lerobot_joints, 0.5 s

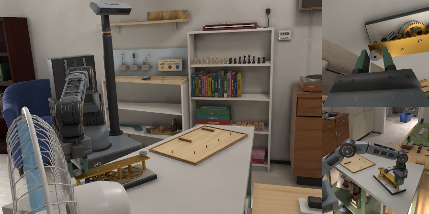R joints 28 42 63 0 75 -26, 563 -262 92, -1 1 -100, 2 100 1, 35. Torso joints 360. Base. Camera 1493 -548 512, -81 53 -24, 56 83 -5
{"j1.pos": 27.6, "j2.pos": 41.7, "j3.pos": 63.4, "j4.pos": 0.3, "j5.pos": 75.4, "j6.pos": -26.3, "grip.pos": 37, "t1.pos": 359.8, "forward.pos": 0.0, "left.pos": 0.0, "turn_left.pos": 0.0}

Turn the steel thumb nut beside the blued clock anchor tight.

{"j1.pos": 27.6, "j2.pos": 41.9, "j3.pos": 63.2, "j4.pos": 0.2, "j5.pos": 75.7, "j6.pos": -95.3, "grip.pos": 36, "t1.pos": 359.8, "forward.pos": -0.1, "left.pos": 0.0, "turn_left.pos": 0.0}
